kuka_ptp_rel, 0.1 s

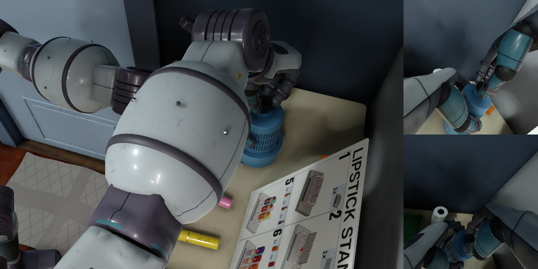R joints 77 32 -73 96 48 -63 34, 750 -3 167, 0 -1 -100, 87 50 -1, 20, tips 21 36 153, 34 76 155, 9 76 154. L joints 28 13 -37 102 -29 -60 122, 745 -1 93, 68 -51 -53, -60 -80 -1, 73, tips 22 -12 154, 34 -105 154, 9 -105 154. Torso joints 540. Base. Camera 565 -497 785, 8 57 -82, 99 -13 0

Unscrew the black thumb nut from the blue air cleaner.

R: PTP_REL {A1 3.42, A2 0.39, A3 -4.40, A4 -2.13, A5 9.07, A6 4.35, A7 -10.54}
R: GRIP(5.0)
L: GRIP(58.3)
